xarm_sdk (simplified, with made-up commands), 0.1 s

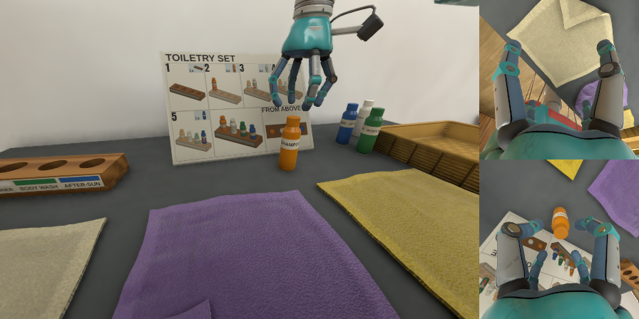R 431 -291 153, 0 1 -100, 37 93 1, 64, tips 0 -39 123, 39 0 123, 0 39 123, -39 0 123. L 286 225 186, -1 0 -100, 100 1 -1, 126, tips 0 73 123, 73 0 123, 0 -73 123, -73 0 123. Base. Head -25 28. Camera 160 -38 205, 80 -37 -46, -42 -91 0
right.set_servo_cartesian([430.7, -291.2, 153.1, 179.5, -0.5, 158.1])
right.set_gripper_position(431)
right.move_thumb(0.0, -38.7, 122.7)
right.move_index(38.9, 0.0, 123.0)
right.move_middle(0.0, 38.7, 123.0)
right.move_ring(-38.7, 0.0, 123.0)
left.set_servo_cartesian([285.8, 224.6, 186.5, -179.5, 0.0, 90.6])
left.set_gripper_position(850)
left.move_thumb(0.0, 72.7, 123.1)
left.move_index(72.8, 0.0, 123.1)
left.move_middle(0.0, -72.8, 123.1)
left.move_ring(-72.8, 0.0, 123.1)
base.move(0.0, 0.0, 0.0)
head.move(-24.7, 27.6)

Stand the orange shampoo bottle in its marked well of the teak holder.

right.set_servo_cartesian([431.6, -288.3, 130.2, 179.5, -0.6, 158.2])
right.set_gripper_position(380)
right.move_thumb(0.0, -34.6, 122.7)
right.move_index(34.2, 0.0, 123.0)
right.move_middle(0.0, 33.7, 123.0)
right.move_ring(-33.7, 0.0, 123.0)
left.set_servo_cartesian([286.0, 224.5, 186.4, -179.5, 0.0, 90.6])
